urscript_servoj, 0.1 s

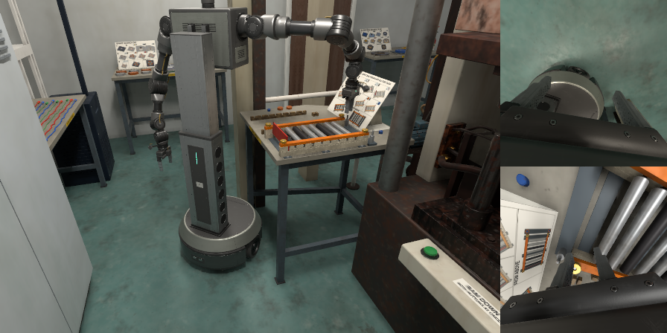R joints -6 92 -28 86 -56 4 10, 287 -695 993, 0 0 -100, -97 22 0, 36. L joints 1 29 -122 44 15 -18 -145, -22 384 562, 0 0 -100, 98 18 0, 110. Torso joints 925. Base. Camera -1402 -974 1549, 78 41 -48, 45 -89 -2
servoj([-0.1109, 1.6031, -0.4825, 1.4980, -0.9790, 0.0772, 0.1687]) # right
rq_move(172) # right
servoj([0.0165, 0.5048, -2.1330, 0.7751, 0.2592, -0.3161, -2.5382]) # left
rq_move(0) # left
set_torso([0.925])
set_base([0.000, 0.000, 0.0000])

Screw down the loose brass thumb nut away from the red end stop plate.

servoj([-0.0297, 1.5150, -0.4002, 1.4920, -1.1380, -0.0175, -0.1619]) # right
set_base([0.000, 0.000, -0.0001])
